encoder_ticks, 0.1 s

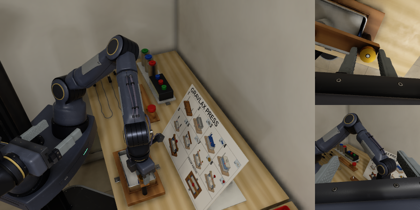R joints -16 -6 -33 102 62 94 66, 357 -176 497, 14 99 -7, 97 -13 19, 110. L joints -9 53 31 85 -46 68 114, 478 -14 132, -1 1 -100, 83 -56 -1, 39. Torso joints 579. Base. Camera 774 -526 993, -30 68 -67, 93 36 -5
1867,1982,1671,3213,2755,3118,2797,110,1940,2650,2404,3019,1528,2820,3344,39,579,0,0,2048

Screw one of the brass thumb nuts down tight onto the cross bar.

1867,1982,1671,3213,2755,3118,2797,110,1940,2650,2404,3018,1529,2822,3342,21,579,0,0,2048
